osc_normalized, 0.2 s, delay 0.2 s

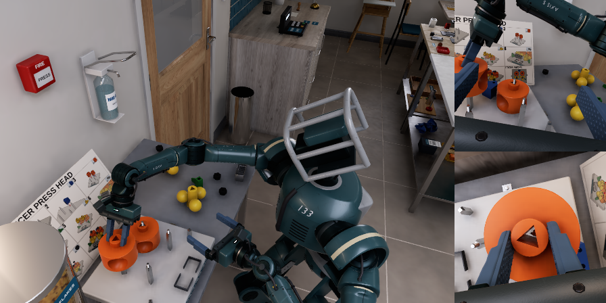R 647 -122 209, 29 31 -90, 77 -64 3, 38. L 400 -3 301, 48 -87 -7, -87 -48 -7, 110. Base. Camera 600 594 1078, -30 -72 -62, -93 36 4

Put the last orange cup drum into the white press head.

[-0.002, 0.003, -0.111, 0.000, 0.000, 0.000, 0.98, 0.000, 0.000, 0.000, 0.000, 0.000, 0.000, -1.00, 0.000, 0.000, 0.000]
